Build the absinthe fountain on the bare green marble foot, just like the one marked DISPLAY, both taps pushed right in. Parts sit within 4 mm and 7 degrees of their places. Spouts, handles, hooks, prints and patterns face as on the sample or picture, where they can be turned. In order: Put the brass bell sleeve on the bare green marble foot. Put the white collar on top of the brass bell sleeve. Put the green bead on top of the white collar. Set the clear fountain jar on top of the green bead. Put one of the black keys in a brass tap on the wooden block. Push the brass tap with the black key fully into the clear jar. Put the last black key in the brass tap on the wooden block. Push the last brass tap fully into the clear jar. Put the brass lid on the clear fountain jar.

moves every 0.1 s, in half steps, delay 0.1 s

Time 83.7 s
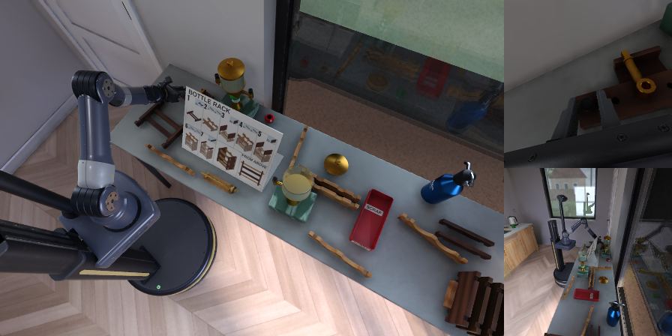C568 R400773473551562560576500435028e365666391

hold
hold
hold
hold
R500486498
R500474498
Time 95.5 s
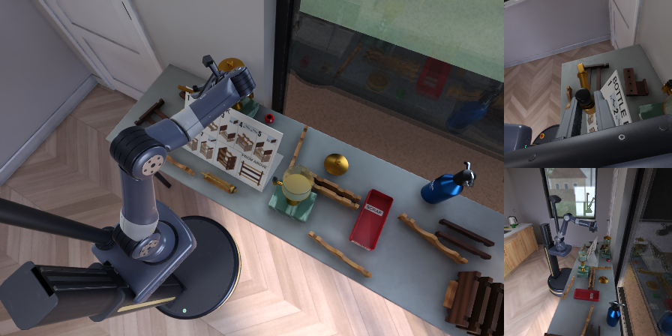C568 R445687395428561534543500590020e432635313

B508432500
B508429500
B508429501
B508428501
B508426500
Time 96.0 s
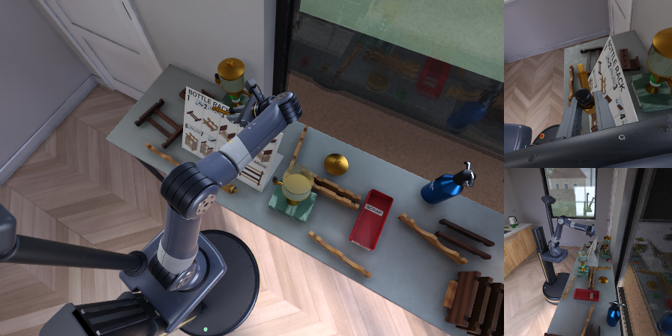C568 R475687373428561534543500590020e463635290

B508427500
B508429501
B507431501
B507432500
B507434500
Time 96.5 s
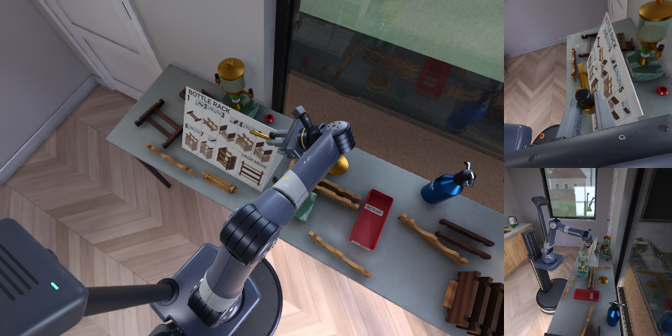C568 R507687349428561534542500591020e494635267

B507439500
B506442500
B506445501
B506448501
B505453500
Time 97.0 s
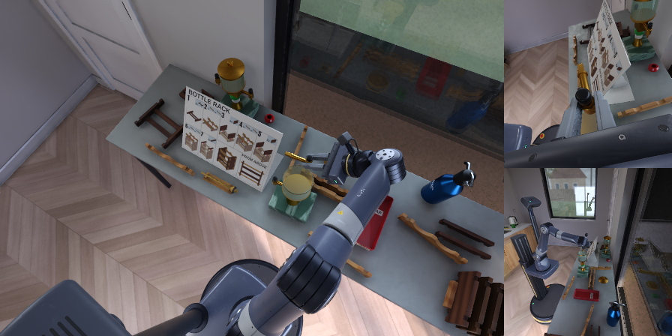C568 R534687329428561534542500591020e520635248

B504459500
B504464500
B504469500
B503476500
B502481500
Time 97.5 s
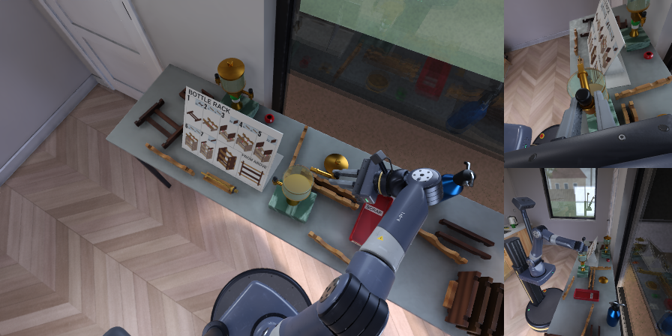C568 R548687319428561534542500591020e535635237

B501488500
B501493500
hold
hold
hold
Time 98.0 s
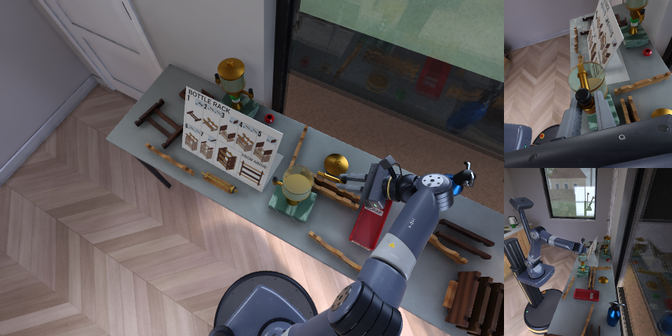C568 R550687317428561534542500591020e538635235

hold
hold
R499506486
R499516474
R500534460
R502556452
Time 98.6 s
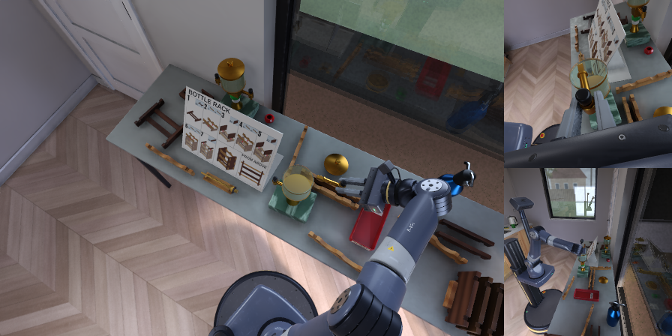C568 R550692313428561534542500591020e537634233

R506580464
R511596481
R512600499
R515600511
R515600521
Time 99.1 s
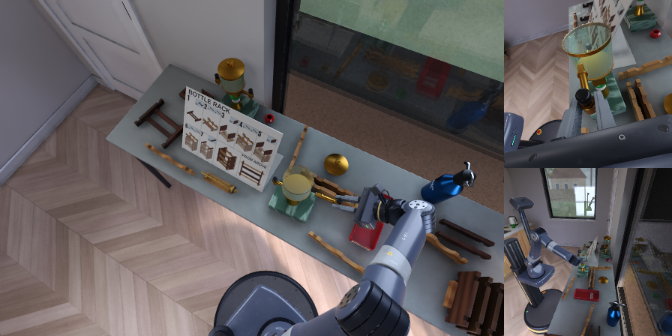C568 R553717309428561533542500591020e544639238

R513596525500502498500
R503582526
R491564524
R481536519500500500500
R478512511
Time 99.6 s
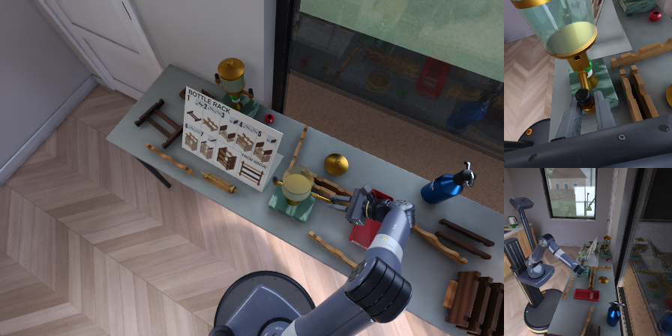C568 R553737316428561534543500590020e550648247

R484500505
hold
hold
hold
R494496496500500498500
R488494497498500496500
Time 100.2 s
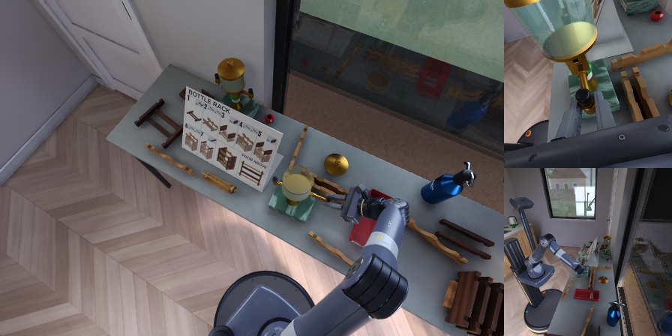C568 R550737317429562534543500590020e549648248

R482494497498500494500
R480496499498500496500
R482496501
R486498503
R488498503
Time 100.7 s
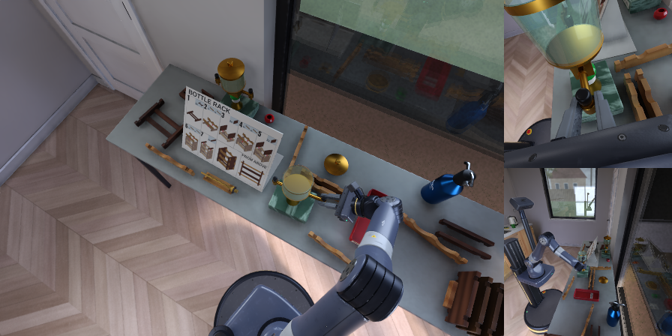C568 R546736318430564533543500590020e546645247

R488500503
R486498505
R484498505
R482500507
R482500507
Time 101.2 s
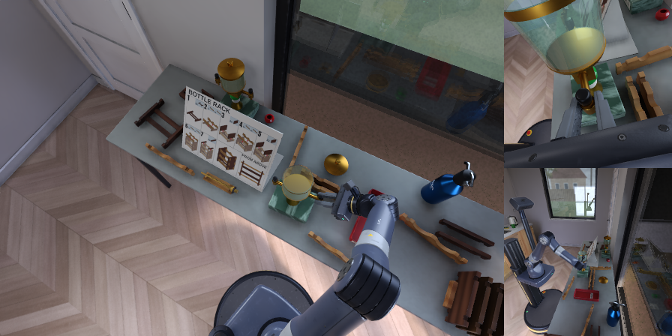C568 R543737319431564533543500590020e544645248

R484500505
R488500503
R488500503
hold
R490500502
